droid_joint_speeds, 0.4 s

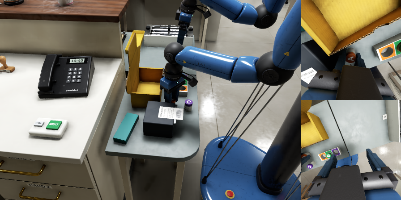R joints -7 1 115 -4 -109 5, 453 -187 194, 13 -5 -99, 0 -100 5, 94. L joints -18 3 85 0 -88 -13, 436 100 40, 0 0 -100, -51 -86 0, 31. Torso joints 786. Base. Camera 315 800 657, 22 -72 -66, -96 -28 -2

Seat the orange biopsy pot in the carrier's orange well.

[0.00, 0.00, 0.00, 0.00, 0.00, 0.00, 0.00, -0.07, -0.01, 0.18, 0.00, -0.17, -0.17, 0.70, 0.000, 0.000, 0.000, 0.000]
